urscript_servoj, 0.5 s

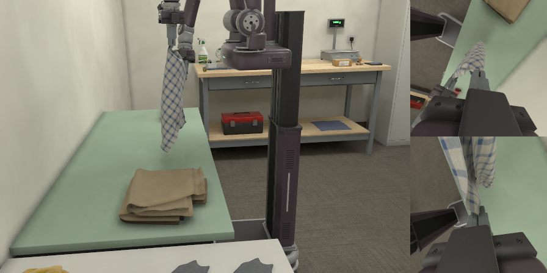R joints -20 -1 60 103 84 23 -140, 331 1 484, 9 44 -89, 98 -18 1, 6. L joints -5 1 13 117 0 46 115, 372 158 649, 5 -1 -100, 94 33 4, 3. Torso joints 947. Base. Camera 330 1670 759, -5 -95 -32, -100 6 -2
servoj([-0.3498, -0.0245, 1.0538, 1.8034, 1.4595, 0.3985, -2.4413]) # right
rq_move(238) # right
servoj([-0.0935, 0.0144, 0.2279, 2.0436, 0.0083, 0.8056, 1.9995]) # left
rq_move(248) # left
set_torso([0.947])
set_base([0.000, 0.000, 0.0000])

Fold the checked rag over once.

servoj([-0.4415, 0.1626, 0.4826, 2.1517, 0.9468, 0.2927, -1.9090]) # right
rq_move(243) # right
servoj([-0.0301, -0.0459, 0.2512, 2.1241, 0.0044, 0.7761, 2.2491]) # left
rq_move(250) # left
